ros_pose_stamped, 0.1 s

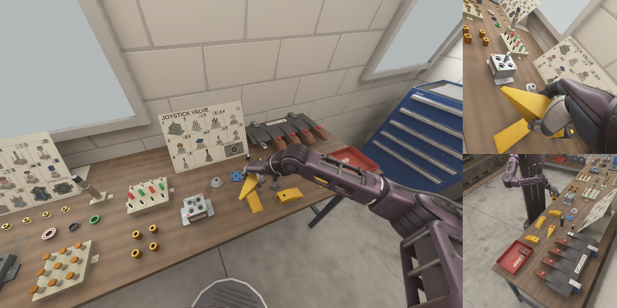R 455 21 183, -4 2 -100, 43 90 0, 37, tips 10 16 104, 19 65 105, 4 66 105, -8 36 47, -18 35 43. Base. Camera 130 17 651, 68 17 -71, 25 -97 0
pose: {position: {x: 0.4550, y: 0.0211, z: 0.1833}, orientation: {x: -0.219, y: -0.975, z: -0.003, w: 0.022}}
gripper: {position: 0.0370}
thumb: {thumb_x: 0.0103, thumb_y: 0.0157, thumb_z: 0.1044}
index: {index_x: 0.0195, index_y: 0.0649, index_z: 0.1051}
middle: {middle_x: 0.0040, middle_y: 0.0657, middle_z: 0.1053}
ring: {ring_x: -0.0082, ring_y: 0.0359, ring_z: 0.0470}
little: {little_x: -0.0184, little_y: 0.0347, little_z: 0.0425}
base: {forward: 0.0000, left: 0.0000, turn_left: 0.000}

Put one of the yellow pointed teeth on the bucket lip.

pose: {position: {x: 0.4545, y: 0.0217, z: 0.1859}, orientation: {x: -0.219, y: -0.976, z: -0.003, w: 0.022}}
gripper: {position: 0.0223}
thumb: {thumb_x: 0.0149, thumb_y: 0.0577, thumb_z: 0.0855}
index: {index_x: 0.0178, index_y: 0.0426, index_z: 0.0990}
middle: {middle_x: 0.0041, middle_y: 0.0419, middle_z: 0.0963}
ring: {ring_x: -0.0083, ring_y: 0.0352, ring_z: 0.0476}
little: {little_x: -0.0182, little_y: 0.0347, little_z: 0.0425}
base: {forward: 0.0343, left: -0.0535, turn_left: 0.094}
